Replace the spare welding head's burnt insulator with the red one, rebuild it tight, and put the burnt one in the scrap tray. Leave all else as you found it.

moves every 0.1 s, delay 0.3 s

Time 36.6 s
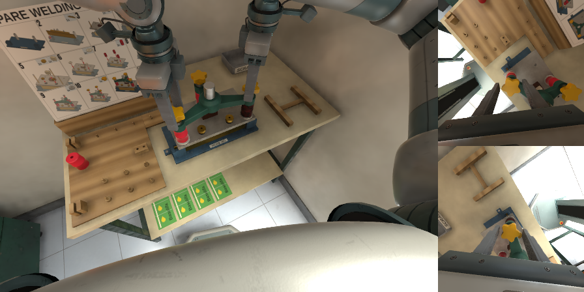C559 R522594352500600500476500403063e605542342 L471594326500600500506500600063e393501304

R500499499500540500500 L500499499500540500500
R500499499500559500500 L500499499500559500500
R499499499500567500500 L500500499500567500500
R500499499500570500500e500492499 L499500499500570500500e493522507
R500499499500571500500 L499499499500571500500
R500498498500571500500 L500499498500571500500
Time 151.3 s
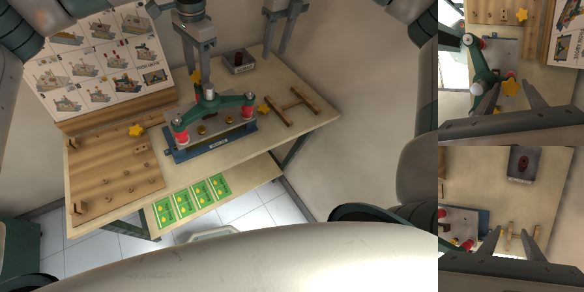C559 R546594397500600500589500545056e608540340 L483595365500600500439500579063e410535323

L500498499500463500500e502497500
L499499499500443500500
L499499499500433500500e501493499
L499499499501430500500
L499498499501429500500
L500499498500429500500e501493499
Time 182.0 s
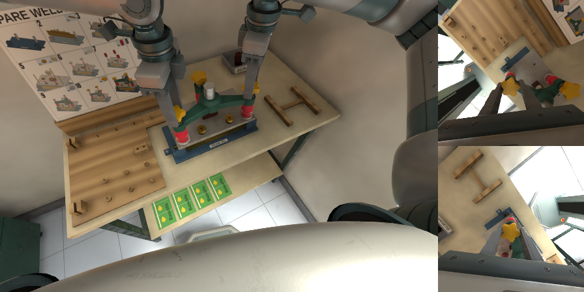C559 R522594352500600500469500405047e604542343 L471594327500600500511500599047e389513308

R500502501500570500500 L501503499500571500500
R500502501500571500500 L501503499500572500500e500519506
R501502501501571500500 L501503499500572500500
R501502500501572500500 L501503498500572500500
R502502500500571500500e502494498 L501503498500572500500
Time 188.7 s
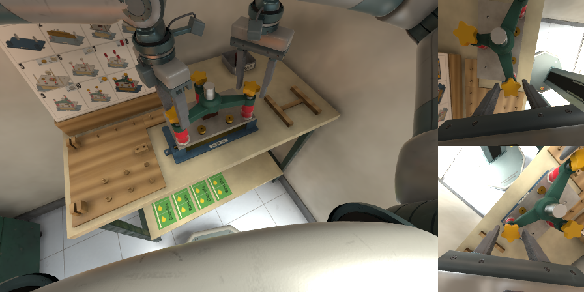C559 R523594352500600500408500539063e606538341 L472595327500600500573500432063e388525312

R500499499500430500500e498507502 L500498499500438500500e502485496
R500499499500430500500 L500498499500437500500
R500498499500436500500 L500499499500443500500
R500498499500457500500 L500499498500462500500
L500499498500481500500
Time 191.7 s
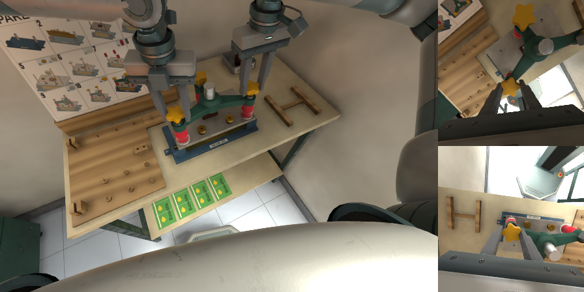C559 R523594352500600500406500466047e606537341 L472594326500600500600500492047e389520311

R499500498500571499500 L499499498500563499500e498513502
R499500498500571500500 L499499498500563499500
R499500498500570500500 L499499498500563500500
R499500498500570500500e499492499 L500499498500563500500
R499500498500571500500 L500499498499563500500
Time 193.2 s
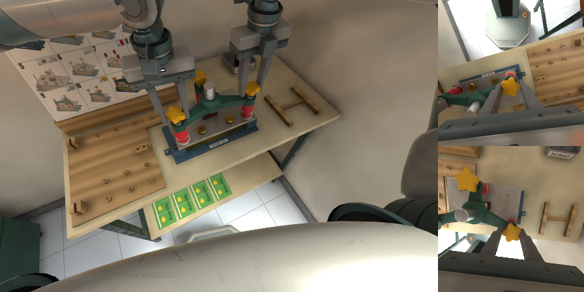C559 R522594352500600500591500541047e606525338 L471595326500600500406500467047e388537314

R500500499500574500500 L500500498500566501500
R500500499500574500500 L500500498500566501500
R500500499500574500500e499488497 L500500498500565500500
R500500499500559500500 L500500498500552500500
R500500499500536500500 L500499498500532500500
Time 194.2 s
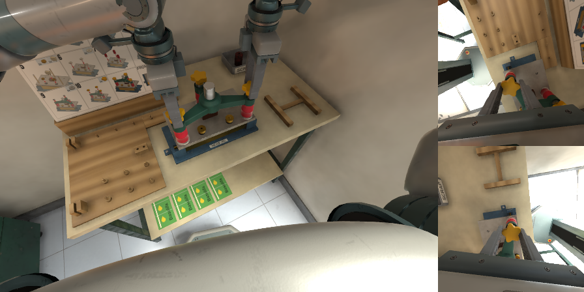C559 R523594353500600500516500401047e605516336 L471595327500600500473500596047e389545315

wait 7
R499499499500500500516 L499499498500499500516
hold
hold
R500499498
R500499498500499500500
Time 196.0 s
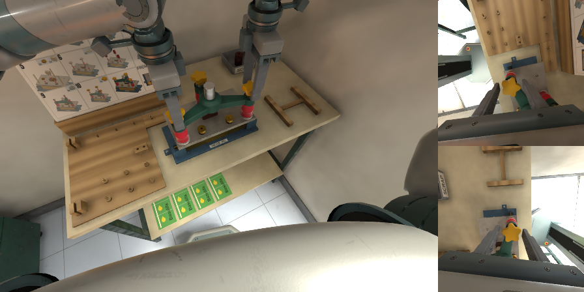C559 R523594353500600500531500405063e605517337 L471595327500600500457500590063e389544315

R499499499500429500500 L500499499500429500500
R500499499500429500500 L500499499500429500500
R500499499500429500500e499511504 L500499498500429500500e500488497
R500499499500429500500 L500499499500429500500
R500499498500429500500 L500498499500429500500
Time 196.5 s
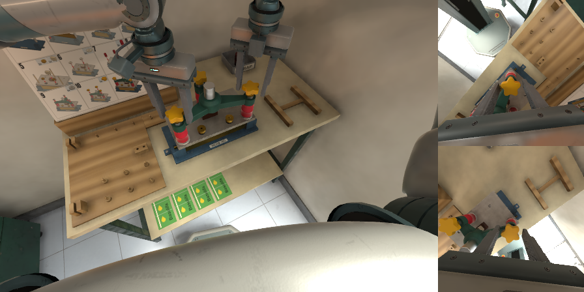C559 R523594353500600500597500476063e606522338 L471594327500600500401500513063e388535313

R500500498500429500500e498510504 L500499499500429500500e500485496
R499499499500430500500 L500499499500430500500
R499499499501431500500 L500499498500431500500e502493499
R499499498501431500500 L499499498500431500500
R500499498501430500500 L500499498500430500500
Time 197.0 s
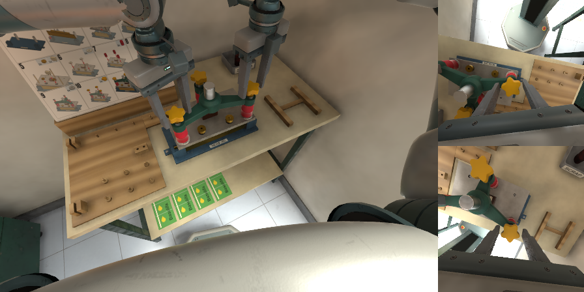C559 R523594352500600500570501572063e607527339 L471595327500600500439500421063e388529312

R500500498500429500500e497510503 L499499499500429500500
R500499499500429500500 L500499499500429500500
R500499499500429500500 L500499499500429500500
R500499499501429500500e498508503 L500499499500429500500e502484496
R500499499501429500500 L500499498500429500500
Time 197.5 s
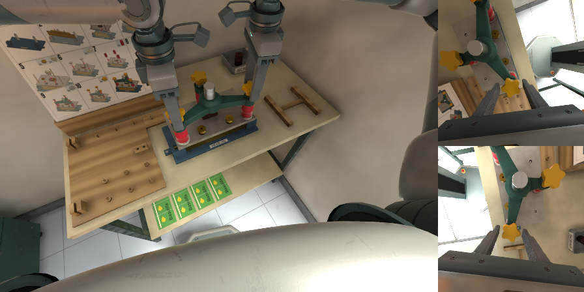C559 R523594352500600500485500599063e607531339 L471595327500600500527500404063e388525311

R500499498500429500500 L500499498500429500500
R500499498500429500500e498508502 L500499498500429500500
R499499499500429500500 L500499499500429500500e503482495
R499500499500441500500 L500499499500442500500
R499499499500464500500 L500499499500464500500
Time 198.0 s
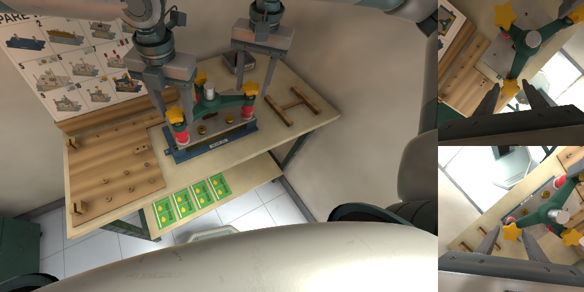C559 R523594352500600500407500536063e607535340 L472595327500600500597500475063e389518310

hold
L499499499
L499499499500499499500
hold
hold
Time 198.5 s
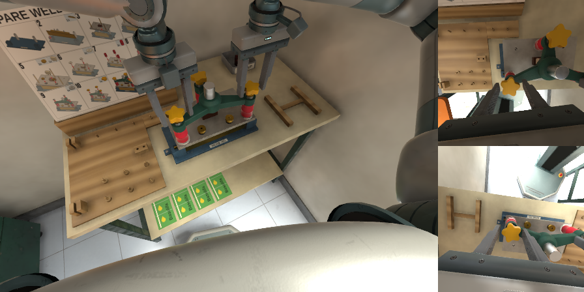C559 R523594352500600500411500455063e606537341 L472594327499600500584500555063e390512308

hold
hold
L500499498
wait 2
L500499499
hold
L500499499
hold
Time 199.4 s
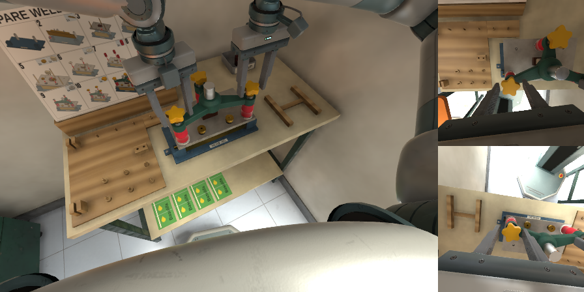C559 R523594352500600500411500455063e606537341 L472594326500600500583500556063e390512308

R500499498500499500460 L500499499500500500460
R500499498500499500460 L500499499500500500460
R500499498500500500460 L499499499500500500460
R500499498500500500490 L500499499500500500490
R500499498500504500490 L500499499500504500490
R500499498500523500490 L500499499500523500490
R500499498500546500500 L500499498500545500500
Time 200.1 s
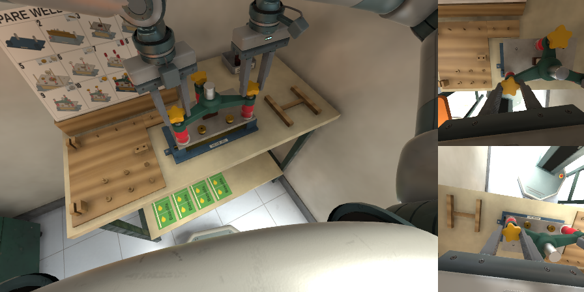C559 R523594352500600500411500455047e606537341 L472594326500600500583500556047e390512308

R500499497500563500500e500493499 L500499498500562500500e497517505
R500499497500569500500 L500499498500569500500
R499499497500571500500 L500499498500571500500
R499499497500571500500e498491499 L500499498500572500500e497518505
R499499497500571500500 L500499498500572500500
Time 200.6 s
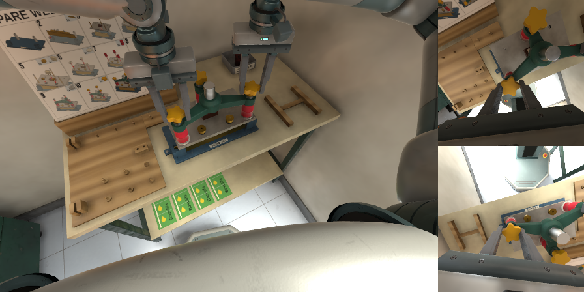C559 R523594352500600500400500505047e607536340 L472594326500600500600500508047e390516309

R499499497500571500500 L500499499500572499500
R498499498500571500500 L500499499500572499500
R498500498500571500500e497491500 L500499499500572499500e498516503
R498500498500572500500 L501499499500572499500
R498500498500572500500 L501499499500572499500
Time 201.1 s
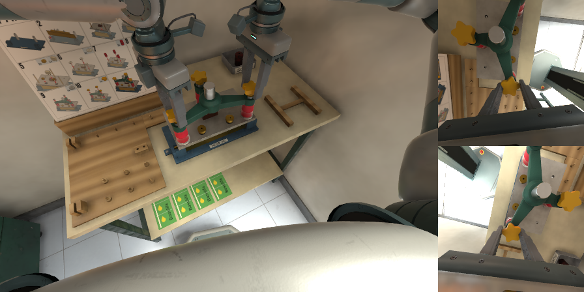C559 R523594352500600500455500589047e607532339 L471594326500600500557500418047e388523311

R498500499500572500500e495491500 L501499499500572499500
R498500499500571500500 L501499499500572500500
R498500499500571500500 L501499499500572500500
R499500499500571500500e496490499 L501499498499572500500e501515504
R499500500500572500500 L501499498499572500500
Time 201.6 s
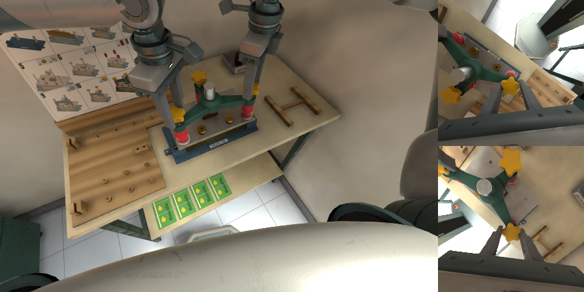C559 R522594352500600500555500583047e607528339 L471594326500600500457500410047e388530312

R499500500500572500500 L501499498499572500500
R499500500500572500500e497490499 L501499498499572500500e502513503
R500500500500571500500 L501499498499571500500
R500500500500571500500 L501499498499572500500
R500500500500571500500e498490498 L501499498499572500500
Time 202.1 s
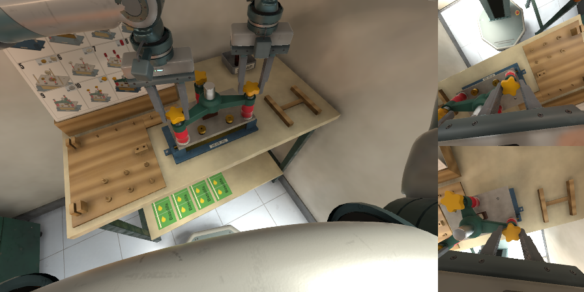C559 R522594352500600500600500494047e606523338 L471594327500600500400500492047e388536313

R500500499500572500500 L501499498500572500500
R501500499500568500500 L501499498500568500500e502510502
R500500499500548500500 L500499498500548500500
R500500499500526500500 L500499498500526500500
hold
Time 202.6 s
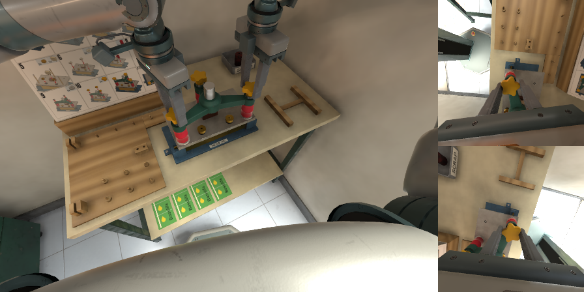C559 R522594353500600500544500410047e605519337 L471594327500600500443500582047e388541315

hold
hold
hold
R500499499500499500516 L499499498500500500516
hold
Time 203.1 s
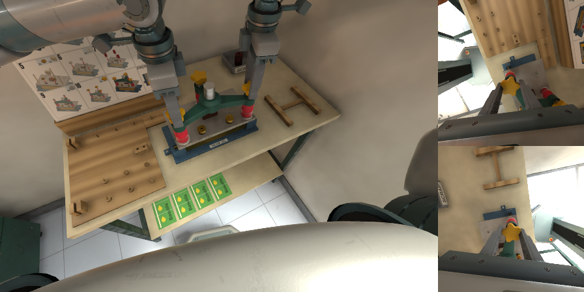C559 R522594353500600500513500401047e605517336 L471594327500600500472500596047e389542315

hold
R499499499
R499499499500487500500 L500499499500487500500
R499499498500465500500 L500499499500465500500
R500499498500445500500e501509503 L500500499500445500500
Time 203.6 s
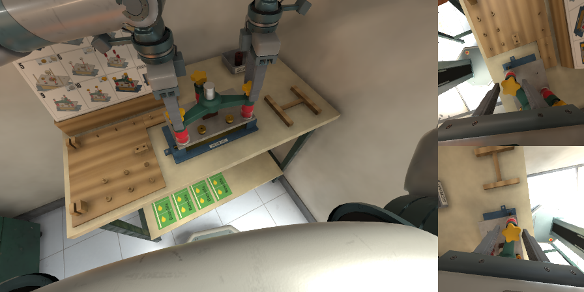C559 R523594353500600500514500401063e605517336 L471594327500600500473500596063e389542315

R500499498500434500500 L500500498500434500500
R500499499500430500500 L500499498500430500500
R500499499500429500500e501512503 L500499498500429500500e500488499
R500500499500429500500 L500499499500429500500
R500499499500429500500 L500499499500429500500
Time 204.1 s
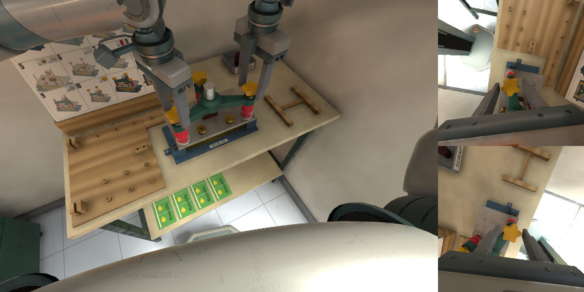C559 R522594352500600500561500421063e606519337 L471595327500600500428500570063e389540315

R500499498500429500500e500511503 L499499499500429500500
R500499499500429500500 L500499499500429500500e498486497
R500499499500429500500 L500499499500429500500
R500499499500429500500 L500499498500429500500
R499499499500429500500e499510503 L500499498500429500500
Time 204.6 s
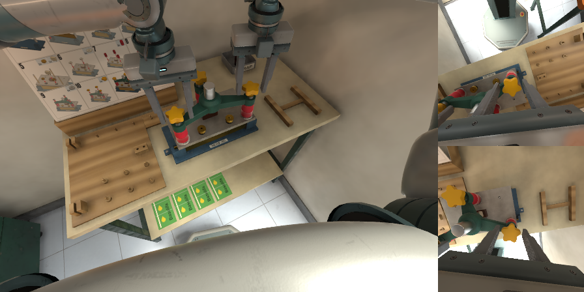C559 R523594352500600500597500523063e606524338 L472594327500600500407500463063e388535314

R500500498500429500500 L500499498500429500500
R499499498501429500500 L500499499500429500500
R500499498501429500500e499509503 L499499499500429500500e502486497
R500499498500429500500 L500499499500429500500
R500499499500429500500 L499499498500429500500
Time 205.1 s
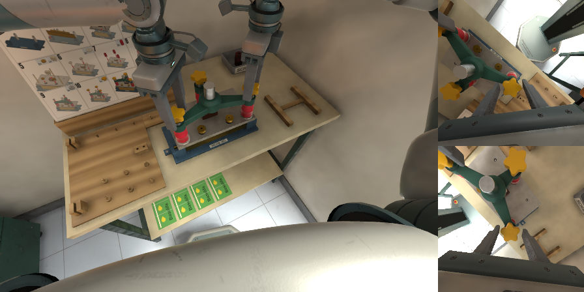C559 R523594352500600500528501596063e607528339 L472594327500600500486500401063e388529313

R499499499500429500500e498509503 L500500498500429500500e501485496
R499499499501429500500 L499499499500429500500
R500499499501429500500 L500499499500429500500
R500499498500429500500e500509502 L500499499500429500500
R500500498500429500500 L500499498500429500500
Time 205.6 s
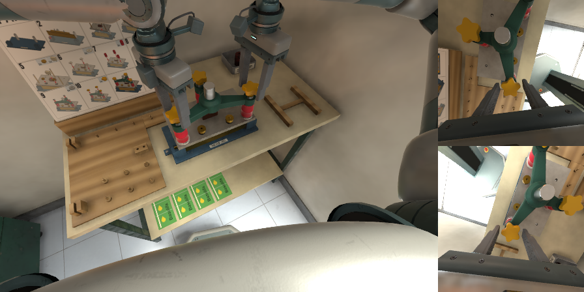C559 R523594352500600499431500573063e607532340 L472595327500600500578500438063e388523311

R500499499500429500500 L500499499500429500500e503482495
R500499499500441500500 L500499499500441500500
R499499499500464500500 L500499499500464500500
R499499499500484500500 L499499498500484500500
hold
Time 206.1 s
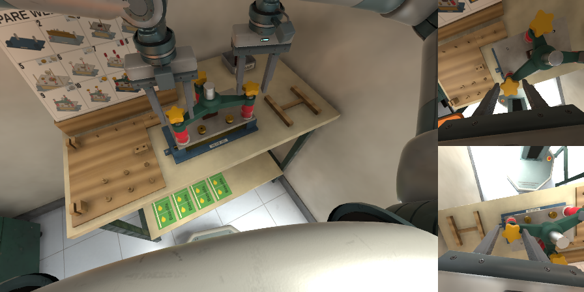C559 R523594352500600500403500477063e606536340 L472594327500600500593500536063e390516309

hold
L500499499
R500499498501500500460 L500499499501500499460
R500499498501500500460 L500499499501500500460
R500499499500500500460 L499500499500500500460
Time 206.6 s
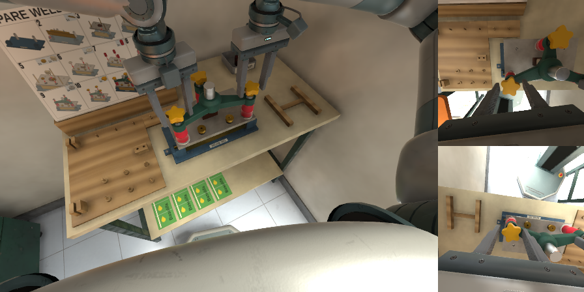C559 R523594352500600500410500456063e606537341 L472594326500600499583501556063e390513308

R500499499500500500490 L500499499500500500490
R500499499500504500490 L500500499500504500490
R500499498500524500490e498495500 L500500499500524500490
R500499498500546500500 L500500498500546500500
R500499498500562500500 L500500498500562500500
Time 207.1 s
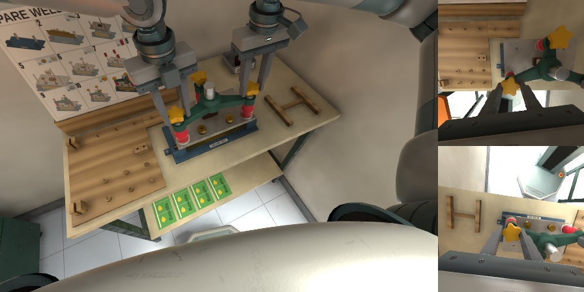C559 R523594352500600500410500456047e606537341 L472594327500600500583500556047e390513309

R500499498500568500500e499492499 L500500498500569500500
R499499497500570500500 L500500498500571500500
R499499497500571500500 L500500498500572500500e497517504
R499499498500571500500 L500500498500572500500
R499499498500571500500e499490499 L500500498500571500500
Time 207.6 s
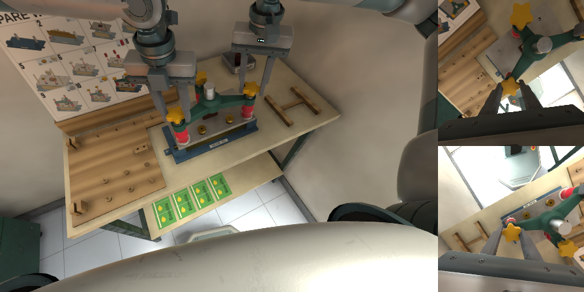C559 R523595352500600500404500527047e607535340 L472594326500600500599500487047e389518310

R499499498500571500500 L500500499500571500500
R499499498500571500500 L500500499500571500500
R499499498500571500500 L500500499499572500500
R499499498500572500500e497491499 L500500499499572500500e500516504
R499499498500572500500 L500500499500572500500
